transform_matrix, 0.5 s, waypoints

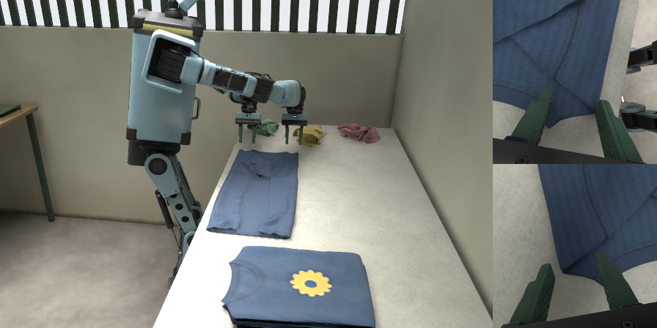R 504 -69 864, -12 -40 -91, -95 30 -1, 46. L 307 -11 860, -12 -40 -91, -95 31 -1, 47. Base. Camera 10 -1741 1540, 15 90 -41, 99 -17 0
right matrix: -0.281 -0.952 -0.118 0.504 -0.862 0.305 -0.404 -0.069 0.421 -0.012 -0.907 0.864; gripper: 0.046
left matrix: -0.290 -0.949 -0.121 0.307 -0.862 0.314 -0.398 -0.011 0.416 -0.011 -0.909 0.860; gripper: 0.047
base: 0.000 0.000 0.000

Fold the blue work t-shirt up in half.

right matrix: -0.280 -0.953 -0.117 0.495 -0.863 0.303 -0.404 -0.078 0.421 -0.012 -0.907 0.857; gripper: 0.050
left matrix: -0.290 -0.949 -0.121 0.303 -0.854 0.314 -0.414 -0.020 0.431 -0.017 -0.902 0.854; gripper: 0.050
base: 0.000 -0.001 0.000
